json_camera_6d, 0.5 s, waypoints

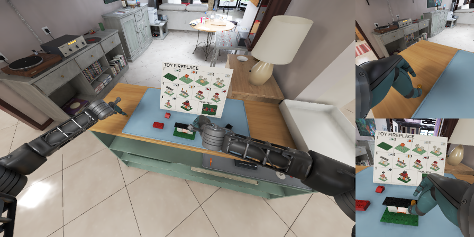R 81 41 634, -40 31 86, 44 -76 48, 19, tips 15 23 125, 15 71 125, 6 44 73, -10 40 65. L -353 -43 756, 30 32 90, 74 52 -43, 24, tips 15 -20 124, 15 -74 126, 7 -44 74, -10 -40 66. Base. Camera 617, 0 -63 -78
{"right": {"position": [0.081, 0.041, 0.634], "rotation": [-0.806, -0.568, -0.170, 0.436, -0.762, 0.479], "gripper": 0.019, "thumb": [0.015, 0.023, 0.125], "index": [0.015, 0.071, 0.125], "middle": [0.006, 0.044, 0.073], "ring": [-0.010, 0.040, 0.065]}, "left": {"position": [-0.353, -0.043, 0.756], "rotation": [0.605, -0.793, 0.076, 0.736, 0.521, -0.432], "gripper": 0.024, "thumb": [0.015, -0.020, 0.124], "index": [0.015, -0.074, 0.126], "middle": [0.007, -0.044, 0.074], "ring": [-0.010, -0.040, 0.066]}, "base": [0.000, 0.000, 0.000]}

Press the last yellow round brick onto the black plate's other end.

{"right": {"position": [0.074, 0.052, 0.625], "rotation": [-0.806, -0.567, -0.169, 0.435, -0.761, 0.480], "gripper": 0.020, "thumb": [0.015, 0.023, 0.125], "index": [0.015, 0.071, 0.125], "middle": [0.006, 0.044, 0.073], "ring": [-0.010, 0.040, 0.066]}, "left": {"position": [-0.353, -0.043, 0.756], "rotation": [0.605, -0.793, 0.076, 0.736, 0.521, -0.432], "gripper": 0.024, "thumb": [0.015, -0.020, 0.124], "index": [0.015, -0.073, 0.126], "middle": [0.007, -0.044, 0.075], "ring": [-0.010, -0.040, 0.066]}, "base": [0.000, 0.000, 0.000]}
